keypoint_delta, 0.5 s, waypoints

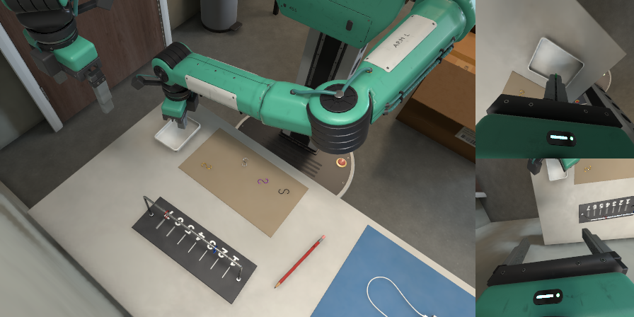R -259 493 443, 0 100 0, 83 0 -56, 110. L -109 745 568, 0 100 0, 24 0 97, 1. Camera 798, 4 85 53, 100 -5 0

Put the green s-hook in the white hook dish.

R500500500500500501500500501 L500526499499499496501499505
